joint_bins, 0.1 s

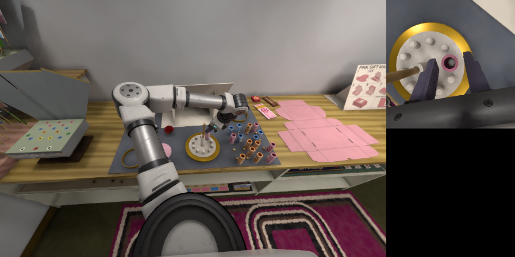R joints -31 105 98 117 99 98 -139, 692 -111 116, 28 38 -88, 81 -59 0, 36. Torso joints 624. Base. Head -3 48. Camera 248 -4 614, 67 -4 -74, -5 -100 0

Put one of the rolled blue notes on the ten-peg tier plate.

133 126 126 122 126 125 137 83 128 128 128 128 128 128
